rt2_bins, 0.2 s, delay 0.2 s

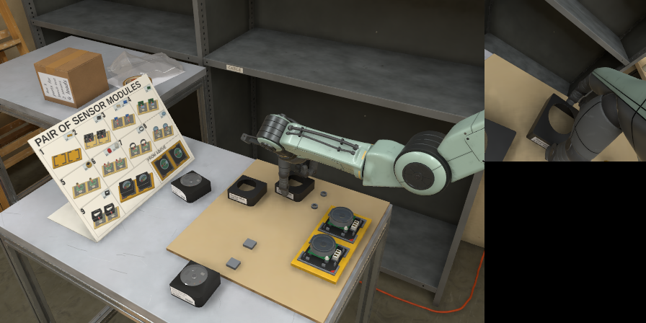R 648 -293 40, 0 0 -100, -33 -94 0, 49, tips 20 9 149, 20 103 150, 8 52 82, -13 48 73. Base. Camera 416 696 829, 30 -76 -58, -94 -34 -3

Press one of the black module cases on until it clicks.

0 128 128 131 128 128 128 178 128 128 128 128 128 128 128 128 126 128 128 127 128 128 128
